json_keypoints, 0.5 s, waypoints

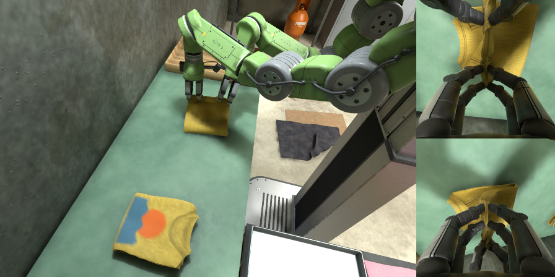R 416 -83 896, 17 26 -95, -14 96 24, 1, tips 18 -6 147, 18 11 148, -18 10 148, -18 -8 147. L 527 -65 896, -4 -1 -100, -15 99 0, 2, tips 19 9 148, 18 -10 147, -18 -8 148, -18 9 147. Base. Camera 343 601 1455, 11 -64 -76, -97 -25 7
{"right": {"points": [395.8, -114.9, 1010.3, 417.7, -93.6, 893.8, 414.7, -73.1, 899.0], "thumb": [17.9, -6.3, 147.3], "index": [18.4, 11.0, 148.4], "middle": [-18.4, 10.2, 147.8], "ring": [-18.4, -7.7, 146.9]}, "left": {"points": [532.3, -63.8, 1015.7, 525.3, -53.5, 895.9, 528.7, -75.6, 895.8], "thumb": [18.6, 8.7, 147.8], "index": [18.4, -9.7, 147.3], "middle": [-18.4, -7.6, 147.6], "ring": [-18.4, 8.7, 147.3]}, "base": [0.0, 0.0, 0.000]}

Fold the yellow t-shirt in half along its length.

{"right": {"points": [398.5, -133.9, 980.5, 420.7, -112.8, 864.1, 417.8, -93.6, 868.7], "thumb": [18.2, 7.4, 141.7], "index": [18.4, -9.9, 139.1], "middle": [-18.4, -8.2, 139.3], "ring": [-18.4, 9.2, 138.8]}, "left": {"points": [534.5, -80.7, 985.7, 528.5, -74.6, 865.6, 531.5, -94.3, 866.1], "thumb": [18.4, -5.0, 141.7], "index": [18.4, 8.8, 139.5], "middle": [-18.4, 10.6, 139.1], "ring": [-18.4, -8.3, 139.2]}, "base": [0.0, 0.2, 0.000]}
